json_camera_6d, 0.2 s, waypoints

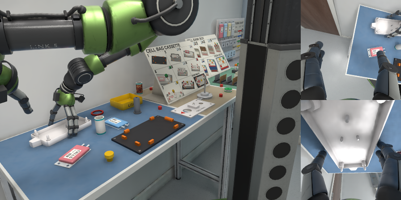R -344 105 853, -15 99 6, 82 16 -54, 125, tips 0 -71 145, 12 70 146, -12 70 146. L -337 46 475, -40 68 62, 58 -34 74, 126, tips 0 75 145, 12 -74 147, -12 -74 147. Base. Camera 1248, -5 -94 -34
{"right": {"position": [-0.344, 0.105, 0.853], "rotation": [0.547, 0.028, 0.836, 0.824, 0.155, -0.545], "gripper": 0.125, "thumb": [0.000, -0.071, 0.145], "index": [0.012, 0.070, 0.146], "middle": [-0.012, 0.070, 0.146]}, "left": {"position": [-0.337, 0.046, 0.475], "rotation": [-0.711, -0.653, 0.261, 0.580, -0.335, 0.742], "gripper": 0.126, "thumb": [0.000, 0.075, 0.145], "index": [0.012, -0.074, 0.147], "middle": [-0.012, -0.074, 0.147]}, "base": [0.000, 0.000, 0.000]}

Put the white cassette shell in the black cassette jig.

{"right": {"position": [-0.344, 0.107, 0.855], "rotation": [0.554, 0.032, 0.832, 0.819, 0.160, -0.551], "gripper": 0.124, "thumb": [0.000, -0.071, 0.146], "index": [0.012, 0.070, 0.147], "middle": [-0.012, 0.070, 0.147]}, "left": {"position": [-0.337, 0.046, 0.475], "rotation": [-0.710, -0.654, 0.261, 0.581, -0.334, 0.743], "gripper": 0.126, "thumb": [0.000, 0.075, 0.145], "index": [0.012, -0.074, 0.147], "middle": [-0.012, -0.074, 0.147]}, "base": [0.000, 0.000, 0.000]}
